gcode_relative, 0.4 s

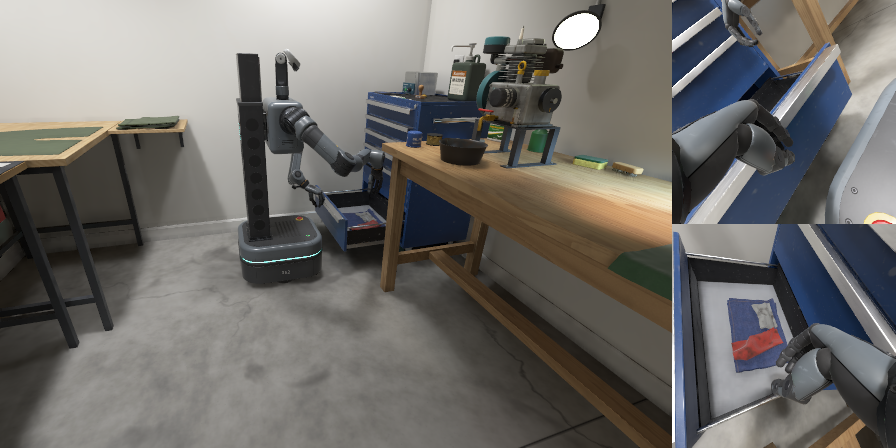R 518 -102 485, -27 -7 -96, 67 70 -25, 20, tips 17 29 124, 25 65 125, 6 65 124, -14 66 121. L 262 112 337, 18 -9 -98, -87 45 -20, 6, tips 17 -36 123, 24 -58 125, 6 -58 125, -14 -57 120. Base. Camera -227 -1806 1126, 28 86 -42, 96 -29 3

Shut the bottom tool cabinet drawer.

T1 G91 G1 X0.0 Y0.0 Z0.0 A0.0 B0.0 C0.0 S19.9
T2 G91 G1 X-0.8 Y0.6 Z-5.0 A-0.5 B-0.8 C0.5 S5.7
T2 M100 (ring) -0.3 -0.6 1.0
